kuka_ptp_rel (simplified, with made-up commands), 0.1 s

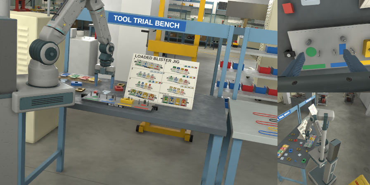R joints -5 30 0 125 -1 25 -29, 461 36 928, 0 0 -100, 57 -82 0, 86. Torso joints 593. Base. Camera -679 -1470 1423, 66 70 -26, 74 -66 11

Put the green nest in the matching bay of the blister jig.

PTP_REL {A1 -3.92, A2 -0.83, A3 -0.17, A4 2.01, A5 0.20, A6 -1.19, A7 3.59}
